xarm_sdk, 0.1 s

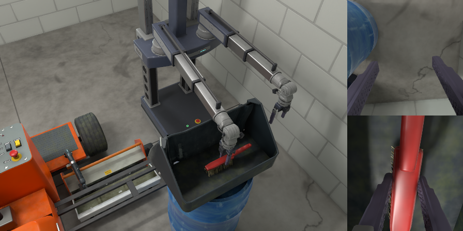R 870 -254 838, -1 0 -100, 100 0 -1, 36. L 793 170 838, 0 0 -100, 0 100 0, 80. Camera 1477 -902 2187, -56 32 -76, 49 87 0
right.set_servo_cartesian([869.7, -254.1, 837.8, -179.7, 0.0, 90.0])
right.set_gripper_position(378)
left.set_servo_cartesian([793.4, 169.9, 838.0, 180.0, -0.1, 180.0])
left.set_gripper_position(850)

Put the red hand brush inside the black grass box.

right.set_servo_cartesian([869.7, -253.5, 836.1, -180.0, 0.3, 90.1])
right.set_gripper_position(803)
left.set_servo_cartesian([793.2, 169.9, 836.5, 180.0, 0.0, 180.0])
